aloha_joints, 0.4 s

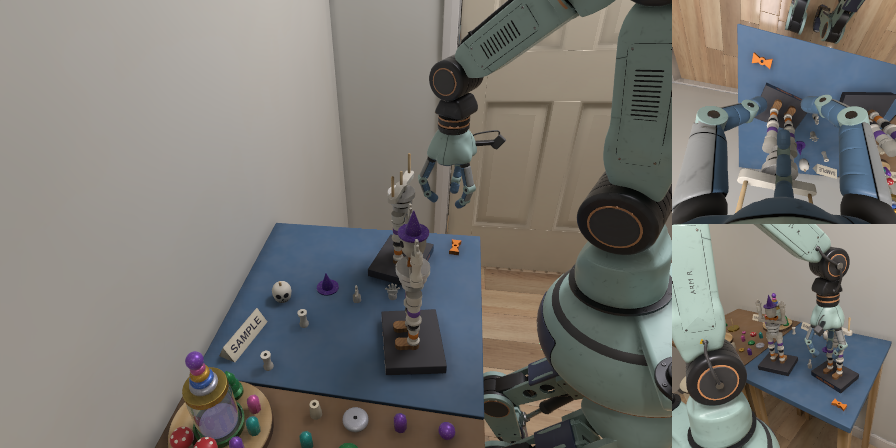R joints 28 -9 133 7 49 -105, 249 -133 989, 0 1 -100, 30 95 1, 45, tips 0 -30 147, 27 16 147, -27 15 146. Torso joints 225. Base. Camera 241 736 1549, 23 -78 -59, -97 -23 -8
[0.494, -0.164, 2.314, 0.120, 0.852, -1.835, 0.32, 0.000, -0.030, 0.147, 0.027, 0.016, 0.147, -0.027, 0.015, 0.146, 0.225, 0.000, 0.000, 0.000]

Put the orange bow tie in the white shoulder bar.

[0.635, -0.003, 2.406, 0.184, 0.607, -1.785, 0.32, 0.000, -0.030, 0.147, 0.026, 0.016, 0.147, -0.027, 0.015, 0.146, 0.225, 0.000, 0.000, 0.000]
